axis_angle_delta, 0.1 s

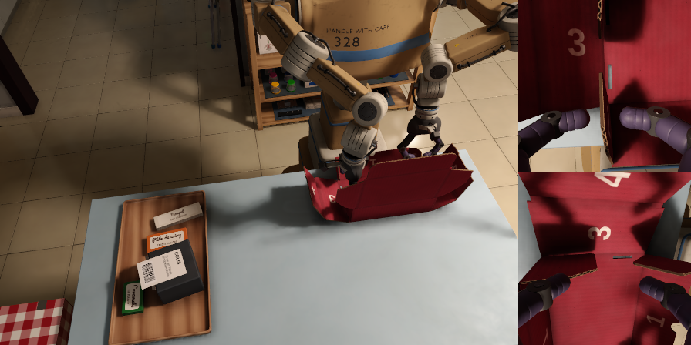R 441 -132 90, -20 0 -98, -98 0 20, 62, tips 0 -39 140, 0 40 141. L 365 107 61, 25 -3 -97, 0 -100 3, 24, tips 0 21 130, 0 -20 130. Base. Camera 1178 -392 1054, -65 2 -76, 11 99 -7

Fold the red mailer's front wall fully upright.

right position: -0.3 -0.1 -0.7; rotation: -0.10 0.99 0.10 1.3; gripper: 7.8; thumb: 0.0 -1.6 0.2; index: 0.0 -0.1 0.0
left position: 0.1 0.0 0.0; gripper: 1.3; thumb: 0.0 -0.7 0.0; index: 0.0 0.5 0.0
base: 0.0 0.0 0.0
